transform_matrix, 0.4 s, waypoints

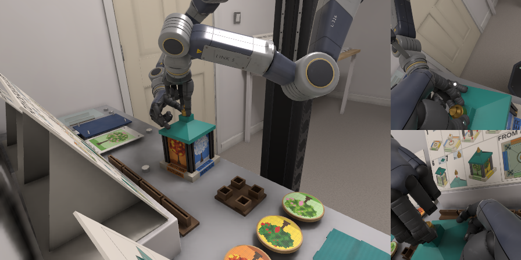R 381 -125 928, -6 88 -47, 100 7 0, 54, tips 15 -1 124, 15 94 125, 7 44 74, -10 41 66, -21 39 59. L 376 -88 968, 1 0 -100, 63 77 1, 15, tips 19 -31 124, 23 -60 124, 6 -62 125, -10 -40 59, -21 -40 54. Base. Camera 814 391 1204, -63 -65 -42, -69 72 -6
right matrix: -0.030 0.997 -0.065 0.381 0.467 0.071 0.882 -0.125 0.884 -0.004 -0.468 0.928; gripper: 0.054; thumb: 0.015 -0.001 0.124; index: 0.015 0.094 0.125; middle: 0.007 0.044 0.074; ring: -0.010 0.041 0.066; little: -0.021 0.039 0.059
left matrix: -0.773 0.635 0.007 0.376 0.635 0.773 0.004 -0.088 -0.003 0.007 -1.000 0.968; gripper: 0.015; thumb: 0.019 -0.031 0.124; index: 0.023 -0.060 0.124; middle: 0.006 -0.062 0.125; ring: -0.010 -0.040 0.059; little: -0.021 -0.040 0.054
base: 0.000 0.000 0.000

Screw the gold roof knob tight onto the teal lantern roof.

right matrix: -0.036 0.998 -0.060 0.382 0.473 0.070 0.878 -0.126 0.880 0.003 -0.474 0.924; gripper: 0.039; thumb: 0.006 0.008 0.124; index: 0.014 0.091 0.125; middle: 0.007 0.044 0.073; ring: -0.010 0.041 0.067
left matrix: -0.732 0.681 0.005 0.376 0.681 0.732 0.005 -0.088 0.000 0.007 -1.000 0.969; gripper: 0.000; thumb: 0.014 -0.057 0.114; index: 0.022 -0.050 0.121; middle: 0.006 -0.051 0.120; ring: -0.010 -0.040 0.058; little: -0.021 -0.041 0.052
